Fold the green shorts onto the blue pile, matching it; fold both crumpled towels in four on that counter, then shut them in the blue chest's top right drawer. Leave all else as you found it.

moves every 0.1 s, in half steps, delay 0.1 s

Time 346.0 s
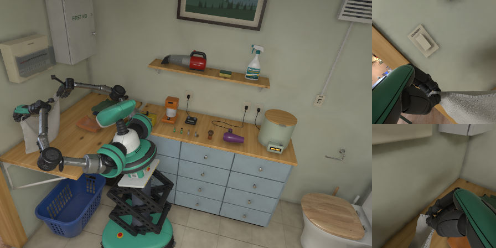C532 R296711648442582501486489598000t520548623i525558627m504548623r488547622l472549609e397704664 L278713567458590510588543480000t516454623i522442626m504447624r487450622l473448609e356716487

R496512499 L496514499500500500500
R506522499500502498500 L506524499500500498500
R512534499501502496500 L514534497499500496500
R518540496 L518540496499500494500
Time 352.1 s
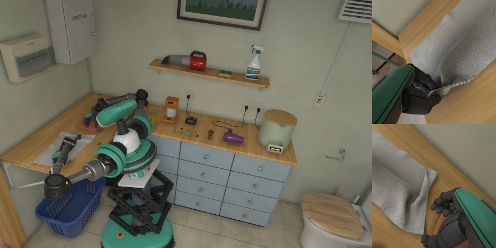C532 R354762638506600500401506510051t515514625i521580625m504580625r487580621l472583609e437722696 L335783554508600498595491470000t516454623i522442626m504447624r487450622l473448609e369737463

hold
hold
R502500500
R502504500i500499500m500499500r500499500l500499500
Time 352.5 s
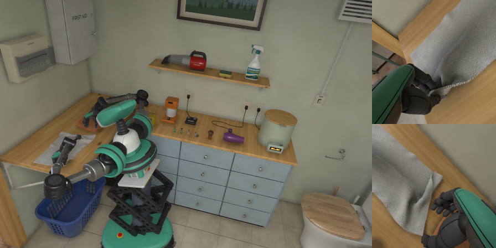C532 R354762637507600500400507505051t515514625i521580625m504580625r487580621l472583609e437723696 L335783554508600498595491470000t516454623i522442626m504447624r487450622l473448609e369737463

R498522502498496502500
R497542505499494504500t500502500i500498500m500498500r500498500l500498500
R497550507501492504500t501505499i500498500m500499500e514518507
R497548507501492504500t500502500i500498500m500498500r500498500
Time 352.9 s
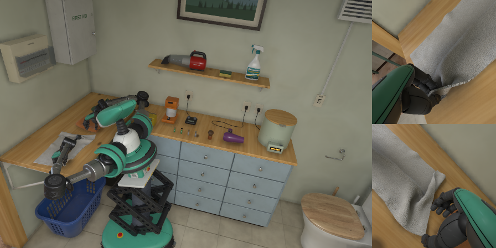C532 R354771639504600500400504500046t515517624i521578625m504578625r487579621l472581609e438726697 L335783554508600498595491470000t516454623i522442626m504447624r487450622l473448609e369737463

R497540505499492506500t500504500i500497500r500498500l500498500
R498536502499494506500t501510499i500494500m500496500
R500532502t500499500i500499500m500499500
R500528500500498502500t500497500
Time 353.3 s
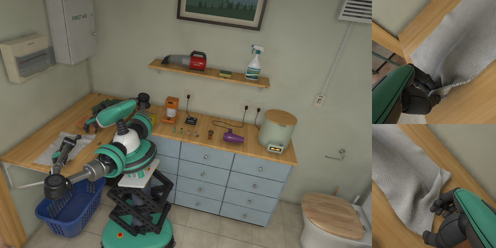C532 R353779639501600500400501496039t515521624i521574625m504575625r487577621l472579609e440730698 L335783554508600498595491470000t516454623i522442626m504447624r487450622l473448609e369737463

R500526500i500503500
R500524500
R500522502
R500518502
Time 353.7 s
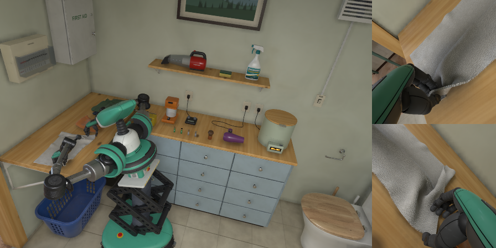C532 R353784639501600500400501495043t515518624i521576625m504576625r487577621l472579609e440732699 L335783554508600498595491470000t516454623i522442626m504447624r487450622l473448609e369737463

R500514500500500502500
R500510498
R500506500
hold
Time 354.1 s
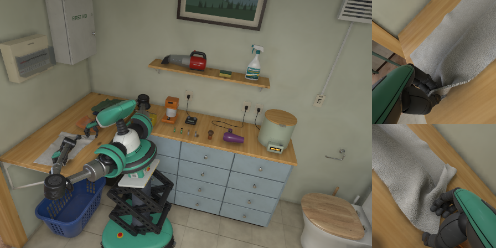C532 R353786639499600500400499495043t515518624i521576625m504575625r487577621l472579609e440733699 L335783554508600498595491470000t516454623i522442626m504447624r487450622l473448609e369737463

hold
Rt500504500i500499500r500495500l500495500
Rt501513498i500494499m500498500r500494500l500494500
Rt501521495i500490498m500495499
Rt501520495i500489498m500494499r500496500l500497500
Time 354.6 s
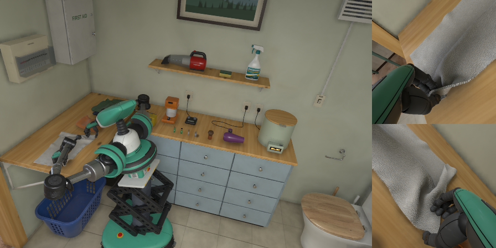C532 R353786639499600500400499495033t516526623i521573625m504574625r487572621l472574609e441733699 L335783554508600498595491470000t516454623i522442626m504447624r487450622l473448609e369737463

R502504500t501514496i500491498m500494499r500496500l500496500
Rt500504500i500494500m500496500r500495500l500495500
Rt500501500i500496500m500496500r500496500l500495500
Rt500498502m500497501r500496500l500496500
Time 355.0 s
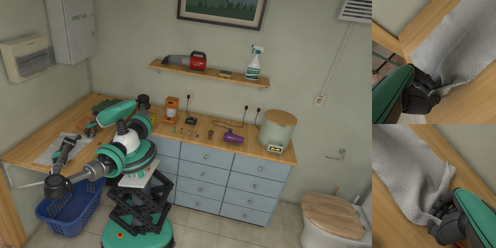C532 R353786639500600500400500495009t516542620i521563623m504567623r487567621l472569609e440733699 L335783554508600498595491470000t516454623i522442626m504447624r487450622l473448609e369737463

Rt500500501i500497500m500497501r500496500l500496500
R502504500t500500501
Rt500506498i500495499m500496499r500497500l500497500
Rt500505499m500497500r500497500l500497500
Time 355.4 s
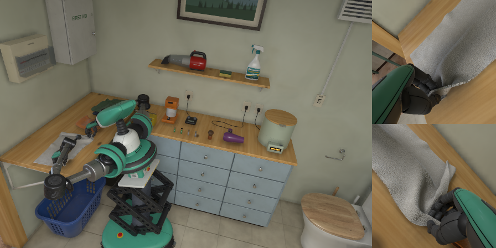C532 R353786639499600500400499495005t516541621i521560624m504563624r488562621l472564609e440733699 L335783554508600498595491470000t516454623i522442626m504447624r487450622l473448609e369737463

Rt500506498i500495499m500497500
Rt501509497i499493499m500497500r500498500l501498500
Rt501510496i499492498m500496499r500498500
Ri499491498r500498500l500498500
Rt501511495m500496499r500498500l500498500
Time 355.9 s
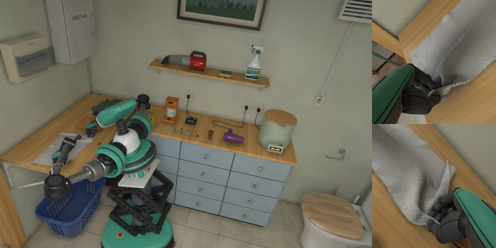C532 R353786639499600500400499495002t516543621i520559624m504559623r488558621l472560609e440733699 L335783554508600498595491470000t516454623i522442626m504447624r487450622l473448609e369737463

Ri500491497r500498500l500498500
Rt501512495i500490497l500498500
hold
Rm500497499r500499500
Rt501513495m500496499l500499500
hold
Ri500490497r500499500
Ri500489496m500496499l500499500
Rt501514494r500499500
hold
Rr500499500
hold
R502502500i499488496m501496499 L500496500i498516494
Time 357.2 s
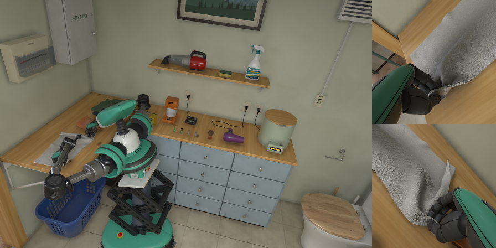C532 R353786639499600500400499495000t516543622i522559625m504558624r488554621l472557609e440733699 L335783554508600498595491470000t516454623i522442626m504447624r487450622l473448609e369737463

R500482500500504500500t501515494 L500480500501500504500
R497460503500506500500m500495498 L498462498502498510500
R493446504500506500500t501516493l500499500e495478495 L495452497503498512500
R489446505500506498500i499487495m500495498r500499500e490474494 L494452499504498509500t501481491
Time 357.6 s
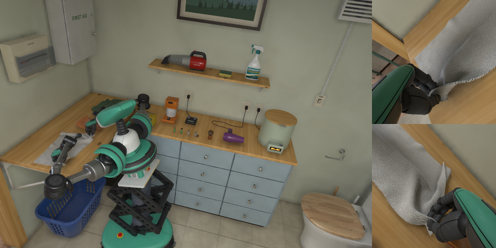C532 R352777640499600500400499500000t516543622i522559625m504557624r488554621l472556609e440730698 L334774554502600500596498471000t516454623i522442626m504447624r487450622l473448609e370735463

R483446506500506498500t501516493e488474494 L488454501503496505500
R479446507500506500500l500499500e486474493 L482456502500496502500
R473446508500506500500 L478456503
R471446507500506500500m500495498 L474454504500498500500
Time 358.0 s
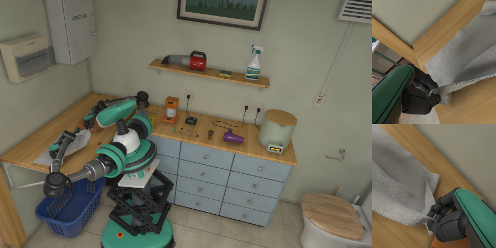C532 R346766642500600500400500504000t516543622i522559625m504557624r488553621l472555609e437725697 L330765555500600500596500473000t516454623i522442626m504447624r487450622l473448609e369732464

R469452507500506500500 L472460502500496500500
R467458508500506500500 L472464504
R467464510500506502500 L472470504500496500500
R469468507500506502500 L472474504
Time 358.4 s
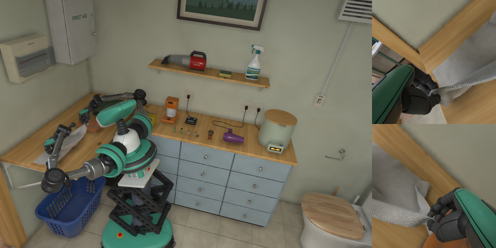C532 R340758643500600500400500508000t516543622i522559625m504557624r488553621l472555609e431720694 L324758555501600500597500475000t516454623i522442626m504447624r487450622l473448609e366729467

R469472507500504500500 L470476505500496502500e491484514
R469476507500504500500e480478486 L470478505
R469480507500504500500 L470482505
R471482507500504502500 L473488506500498500500
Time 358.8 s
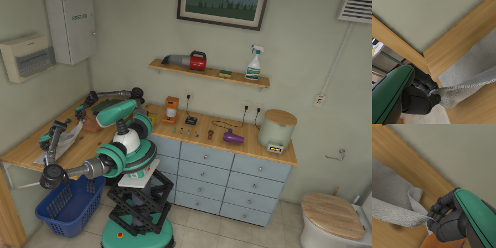C532 R333752645500600500401500512000t516543622i522559625m504557624r488553621l472555609e427716692 L318753556500600500597500477000t516454623i522442626m504447624r487450622l473448609e364727470

R481492504 L482494504
hold
hold
hold
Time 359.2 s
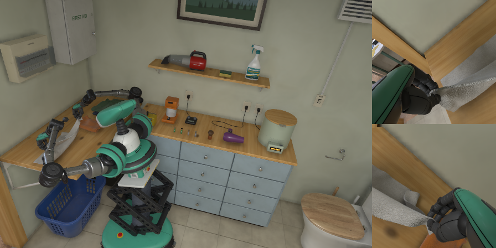C532 R330751645500600500401500513000t516543622i522559625m504557624r488553621l472555609e425715691 L315753557500600500597500478000t516454623i522442626m504447624r487450622l473448609e363726472

R502498500
hold
hold
hold
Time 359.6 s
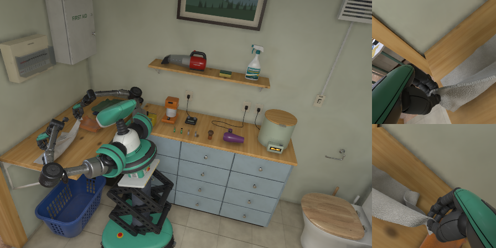C532 R331751645499600500401499513000t516543622i522559625m504557624r488553621l472555609e425715691 L315753557500600500598500478000t516454623i522442626m504447624r487450622l473448609e363726472

hold
hold
hold
hold
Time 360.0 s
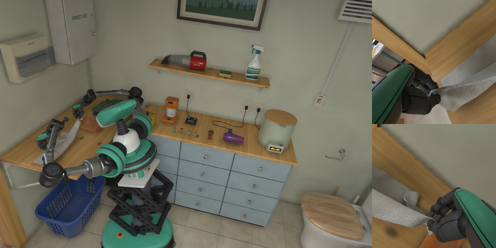C532 R331751645499600500401499513000t516543622i522559625m504557624r488553621l472555609e425715691 L315753557500600500598500478000t516454623i522442626m504447624r487450622l473448609e363726472

hold
hold
hold
hold
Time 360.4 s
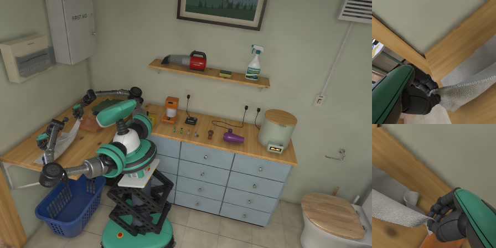C532 R331751645499600500401499513000t516543622i522559625m504557624r488553621l472555609e425715691 L315753557500600500598500478000t516454623i522442626m504447624r487450622l473448609e363726472

R504480499501502504500 L502478500501498506500
R508458498500502510500 L504458499503498512500
R512450499501502514500 L506452499503500514500
R514452499503504514500 L508454500503500514500
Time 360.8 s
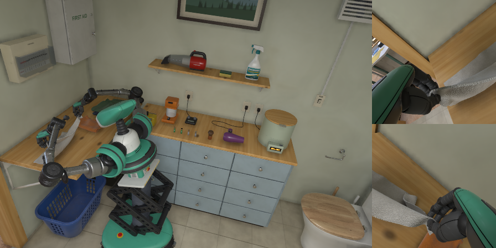C532 R332744645493600501401493514000t516543622i522559625m504557625r488553621l472555609e428714691 L315746557493600502597507478000t516454623i522442626m504447624r487450622l473448609e364725471

R514454499503504514500 L508454500503500514500
R514456497501502514500 L506454501503500514500
R514456499501502514500 L508456498503500514500
R514456499503502512500e509504504 L510456498503500512500e510484498
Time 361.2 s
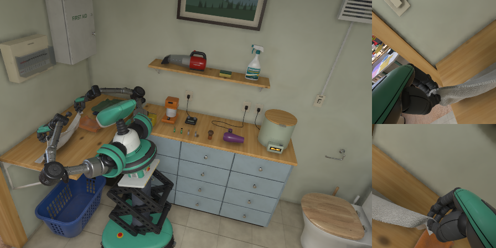C532 R334733645481598503403481516000t516543622i522559625m504557625r488553621l472555609e431714692 L317735557482598505596519479000t516454623i522442626m504447624r487450622l473448609e365723471

R516458498503502512500e505508505 L510456498503500512500
R516458498503502512500e505508505 L510456500503500512500
R516458498503500512500e507504503 L512458499503500512500
R518460498502500510500 L514458497503500512500
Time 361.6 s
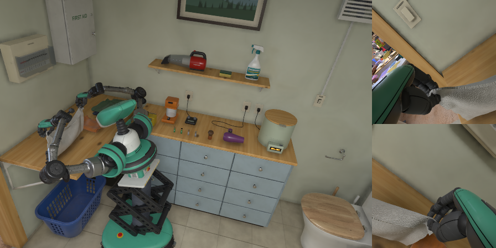C532 R338724645473596505405472516000t516544622i522559625m504557625r488553621l472555609e433715693 L319725557473596507594528479000t516454623i522442626m504447624r487450622l473448609e367720470

R519460496500502510500 L516458496503500512500
R519460496501502512500 L518458498502500510500
R522462497503500512500e505506503 L518462498500500510500
R522466497502500510500 L516464498500500510500
